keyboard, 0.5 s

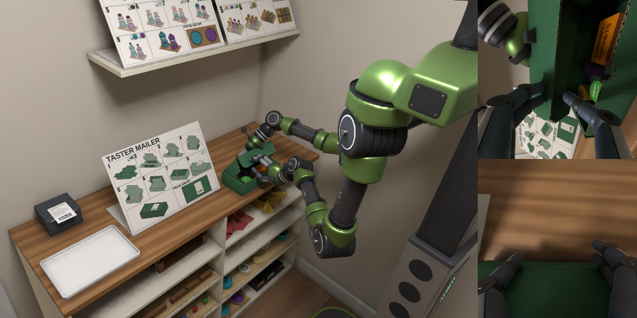R 79 917 1374, -35 88 33, 62 -5 78, 104, tips 0 -62 145, 12 60 147, -12 60 147. L 119 867 1234, -73 15 67, 11 99 -10, 28, tips 0 17 144, 12 -28 147, -12 -27 147. Base. Camera 1845, 4 56 83, 100 -6 0

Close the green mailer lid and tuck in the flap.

R> r4 s1 i10 j10 x1 thumb 0 1 0 L> d13 f16 s11 k16 l17 x1 thumb 0 1 0 index 0 3 0 middle 0 4 1
